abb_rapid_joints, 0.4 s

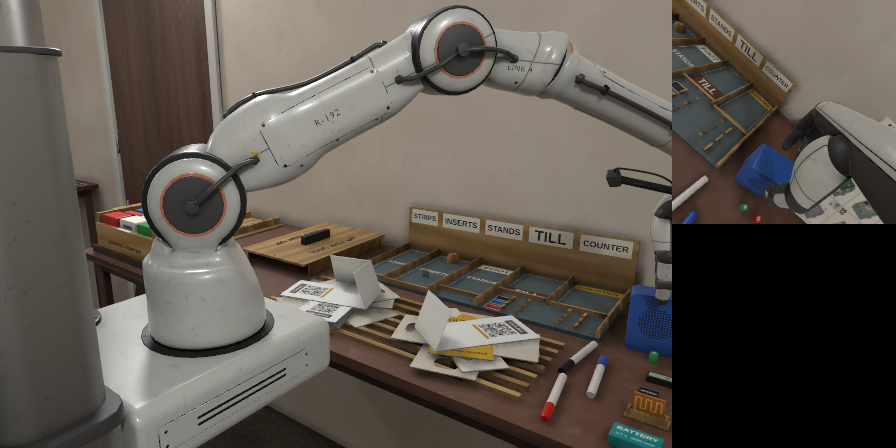R joints 41 56 58 24 56 -88, 722 -420 125, 0 0 -100, 99 17 0, 41, tips 21 23 177, 21 110 178, 9 61 106, -14 58 94, -30 56 84. Torso joints 580. Base. Camera -312 -545 470, 74 63 -25, 65 -76 -2
MoveAbsJ [41.0,55.8,58.0,24.3,55.9,-87.7], vmax, fine, tool0;
g_MoveTo 41.3;
Set_thumb [21.2,23.3,177.0];
Set_index [21.1,110.2,178.0];
Set_middle [9.1,61.4,105.6];
Set_ring [-13.9,57.5,93.8];
Set_little [-30.5,55.8,84.3];
Set_torso [580.1];
Set_base [0.0,0.0,0.0];

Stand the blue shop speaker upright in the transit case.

MoveAbsJ [41.0,56.5,58.2,25.3,55.0,-89.0], vmax, fine, tool0;
g_MoveTo 41.4;
Set_thumb [21.2,23.4,177.0];
Set_index [21.1,109.8,177.9];
Set_middle [9.1,61.4,105.3];
Set_ring [-13.9,57.6,93.6];
Set_little [-30.2,55.8,84.4];
